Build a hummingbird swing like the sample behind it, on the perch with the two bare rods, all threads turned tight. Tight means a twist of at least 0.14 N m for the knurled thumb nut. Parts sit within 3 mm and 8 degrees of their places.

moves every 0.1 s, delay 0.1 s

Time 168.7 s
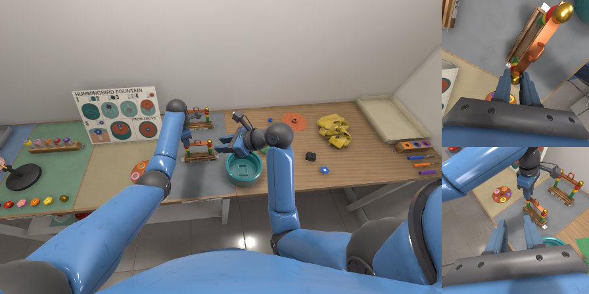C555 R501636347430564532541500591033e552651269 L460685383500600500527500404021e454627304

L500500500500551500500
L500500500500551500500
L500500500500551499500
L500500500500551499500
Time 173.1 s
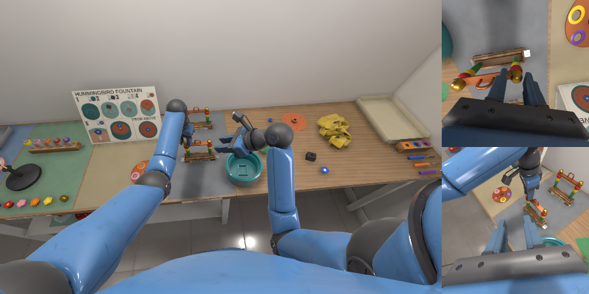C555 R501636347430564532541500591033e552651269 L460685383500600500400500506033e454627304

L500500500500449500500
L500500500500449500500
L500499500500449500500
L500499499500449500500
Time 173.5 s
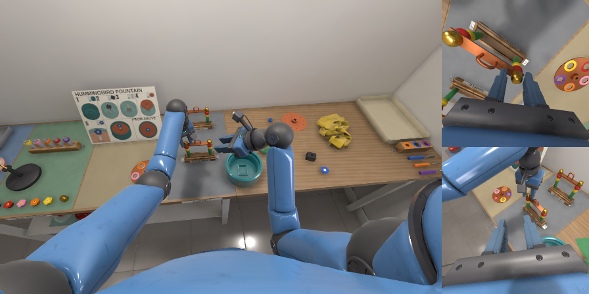C555 R501636347430564532541500591033e552651269 L460685383500600500425500434033e454627304

L500500499500452500500
L500500500500470500500
hold
hold
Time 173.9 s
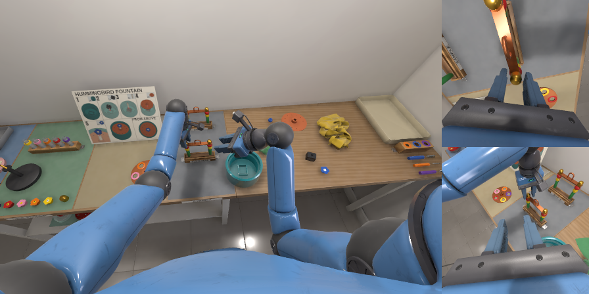C555 R501636347430564532541500591033e552651269 L460685383500600500471500404033e454627304

L500500499500500500467
hold
hold
hold
hold
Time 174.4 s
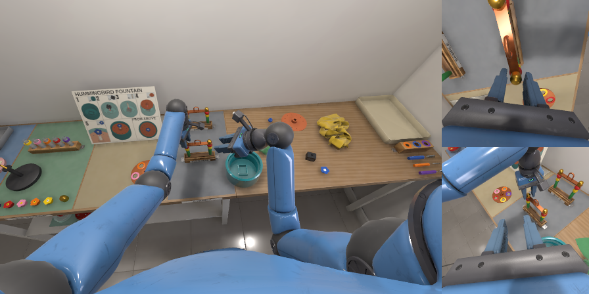C555 R501636347430564532541500591033e552651269 L460685383500600500471500404022e454627304

hold
L500500500500503500500
L500500500500519500500
L500500500500535499500
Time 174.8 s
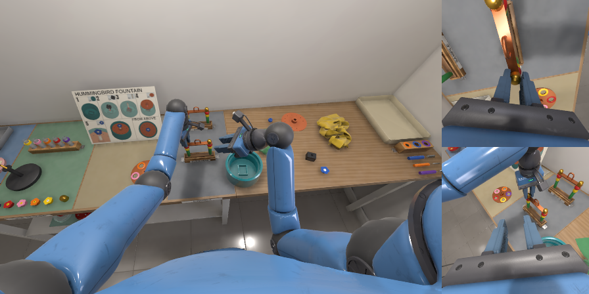C555 R501636347430564532541500591033e552651269 L460685383500600500459500409021e454627304

L500500500500542500500
L500500500500543500500
L500500500500543500500
L500500500500544500500
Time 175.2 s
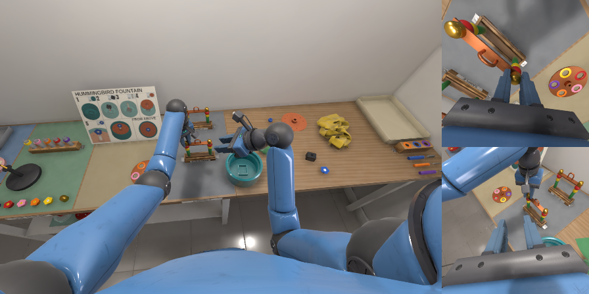C555 R501636347430564532541500591033e552651269 L460685383500600500412500452021e454627304

L501500500501544500500
L501500500501540500500
L501500501500525500500
L502500501500509500500
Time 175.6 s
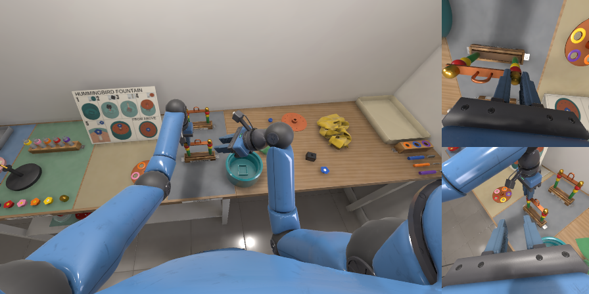C555 R501636347430564532541500591033e553651269 L460685383500600500400500504021e454627304

hold
hold
L501500500500507500500
L501500500500514500500
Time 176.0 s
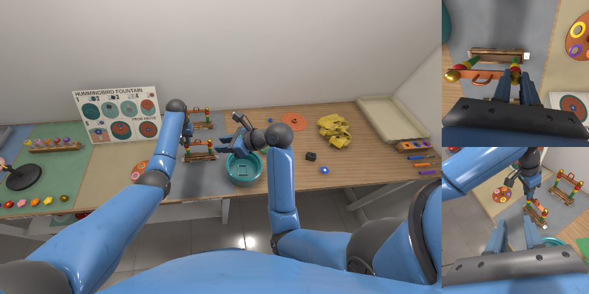C555 R501636347430564532541500591033e553651269 L460685383500600500401500511021e454627304

L502501500500517500500
L502501500500517500500
L502501500501517500500
L502501500500517500500
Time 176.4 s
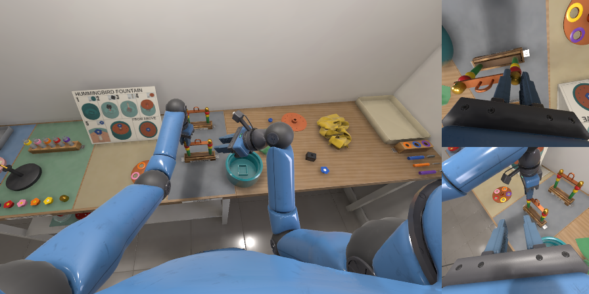C555 R501636347430564532541500591033e553651269 L460685383500600500407500536021e454627304

L502501500500517500500
L502501500500518500500
L502501500500518500500
L502501500500517500500
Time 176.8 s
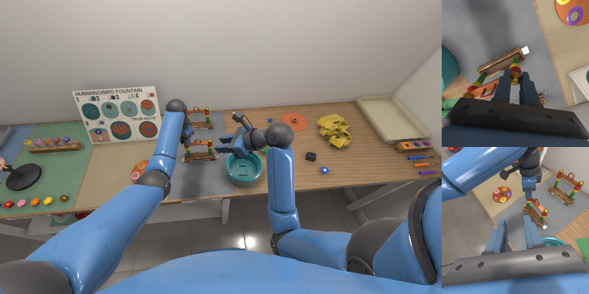C555 R501636347430564532541500591033e553651269 L460685383500600500420500559021e454627304

L502501500500517500500
L502501500500516500500
L502501500500512500500
L502501500500508500500
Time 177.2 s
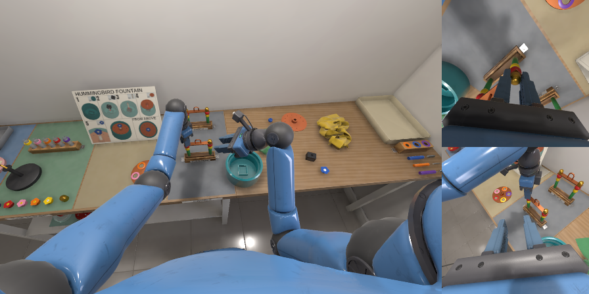C555 R501636347430564532541500591033e553651269 L460685383500600500435500576021e454627304

L503501500500507500500
L503501500500506500500
L501500500500500500500
L500500500
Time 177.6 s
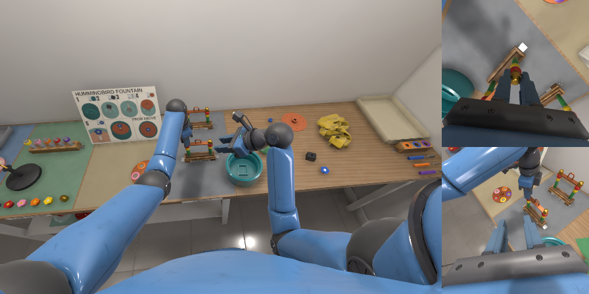C555 R501636347430564532541500591033e553651269 L460685383500600500440500580021e454627304

hold
hold
hold
L501500500500522500500
L501500500500545500500
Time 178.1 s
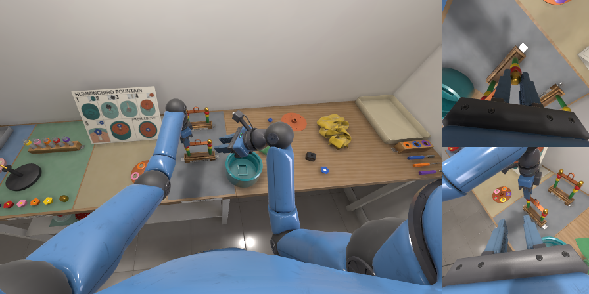C555 R501636347430564532541500591033e552651269 L460685383500600500443500582021e453627304

L501500500500553500500
L500499500500554500500
L500499500500555500500
L500499500500551500500
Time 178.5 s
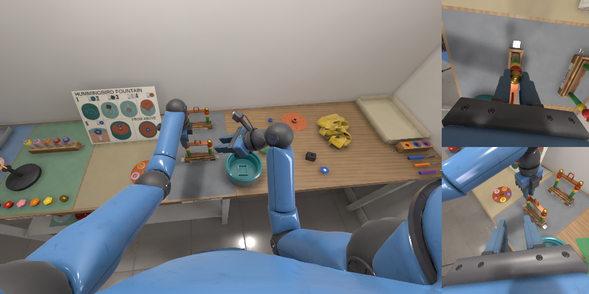C555 R501636347430564531541500591033e552651269 L460685383499600500519500598021e453627303

L500499499500532500500
L500499499500512500500
hold
hold
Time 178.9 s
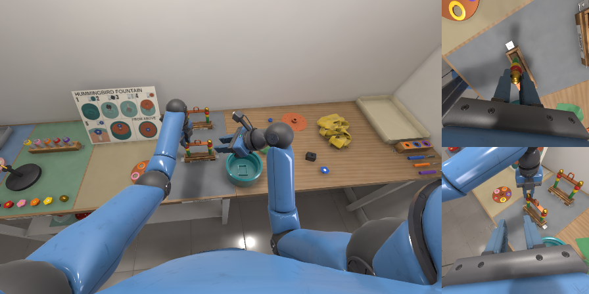C555 R501636347430564531541500591033e552651269 L460685383499600500555500584021e453628303

L500499500500500500513
hold
hold
hold
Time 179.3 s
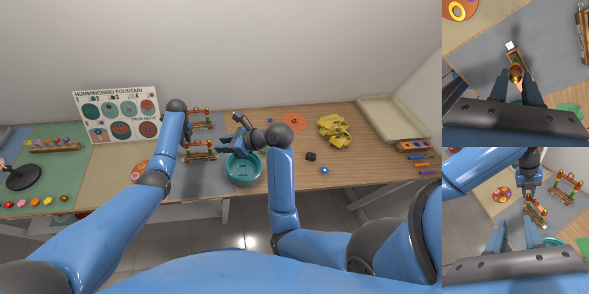C555 R501636347430564532541500591033e552651269 L460685383499600500555500584034e453627304

L500499500
L500491500
L499480500
L499468501502500499500
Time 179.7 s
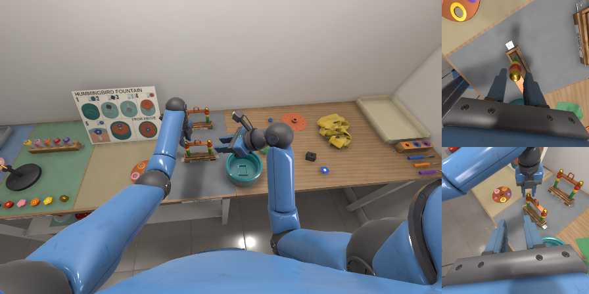C555 R501636347430564531541500591033e552651269 L460681383499600500555500584034e453627304

L498460504505500498500
L496455508510500497500
L494453512514500495500
L493453514515500495500
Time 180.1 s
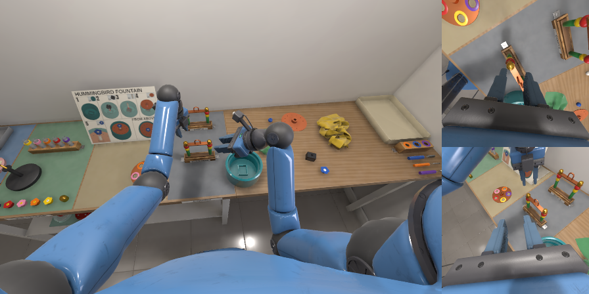C555 R501636347430564531541500591033e552651269 L458661387504599514554485583034e451629302

L492452516516500495500
L493451516516500494500
L493451515516500494500
L493451514516500495500
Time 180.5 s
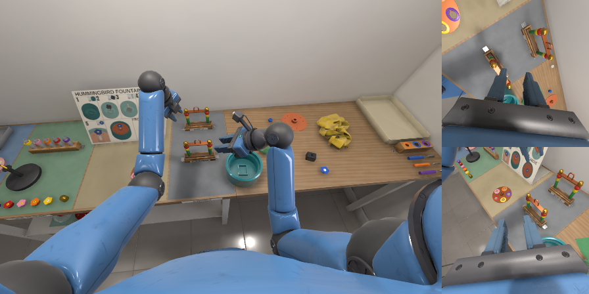C555 R501636347430564531541500591033e552651269 L455640394512592538552461576034e448628303

L493451514516499495500
L493451514516499494500
L493451514516500494500
L493452514516500495500
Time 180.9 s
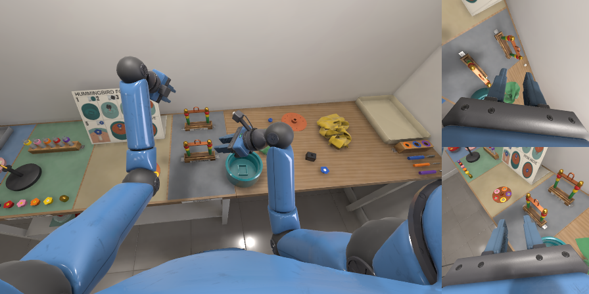C555 R501636347430564532541500591033e552651269 L452618400519578559547440564034e444625306

L494455512515500496500
L495464509512500496500
L497476507508500497500
L498488504504500499500
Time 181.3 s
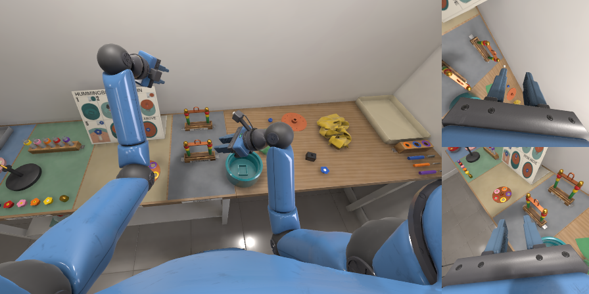C555 R501636347430564532541500591033e552651269 L450602404523565572543427552034e441623308

L499496501
hold
hold
hold
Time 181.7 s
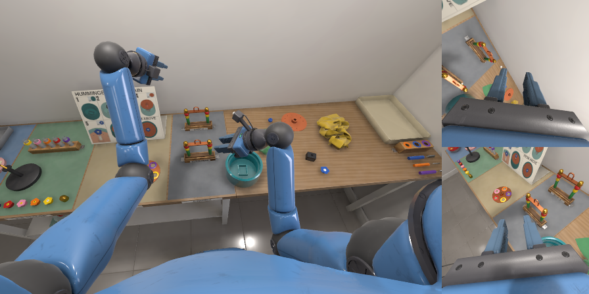C555 R501636347430564531541500591033e552651269 L449601405523564573543426551034e441623308

hold
hold
hold
hold
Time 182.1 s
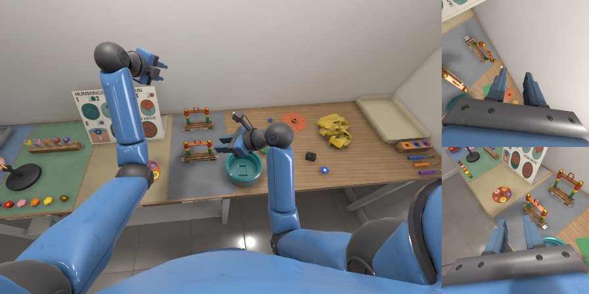C555 R501636347430564532541500591033e552651269 L449601405523564573543426551034e441623308

hold
hold
hold
hold
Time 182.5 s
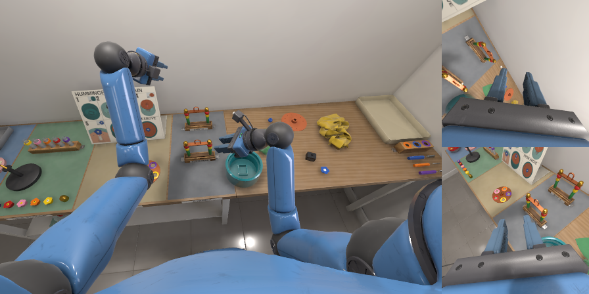C555 R501636347430564532541500591033e552651269 L449601405523564573543426551034e441623308

done
